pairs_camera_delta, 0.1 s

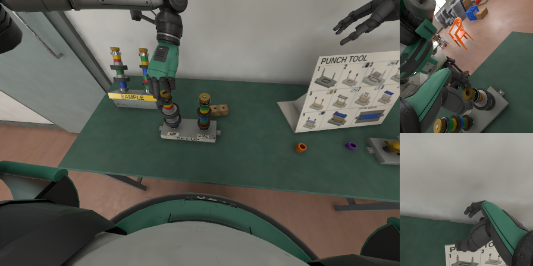R 465 -322 433, -47 32 82, 30 -82 49, 70, tips 15 4 124, 24 89 125, 6 89 125, -10 40 66, -21 40 59. L -114 -129 432, 0 53 85, 34 -80 49, 31, tips 14 -22 125, 25 -68 126, 7 -69 126, -10 -42 56, -22 -42 51. Base. Head 8 55. Camera 523, -1 -52 -85

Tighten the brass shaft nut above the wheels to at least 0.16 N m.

R: position x=+0 y=+0 z=+0 thumb thumb_x=+0 thumb_y=+0 thumb_z=+0 index index_x=+0 index_y=+0 index_z=+0 middle middle_x=+0 middle_y=+0 middle_z=+0 ring ring_x=+0 ring_y=+0 ring_z=-1 little little_x=+0 little_y=+0 little_z=-1 | L: position x=+0 y=+1 z=+0 rotation rx=-0.3 ry=-14.6 rz=-23.9 grip=+3 thumb thumb_x=+1 thumb_y=+2 thumb_z=+0 index index_x=+0 index_y=-2 index_z=+0 middle middle_x=+0 middle_y=-1 middle_z=+0 ring ring_x=+0 ring_y=+1 ring_z=+1 little little_x=+0 little_y=+0 little_z=+0
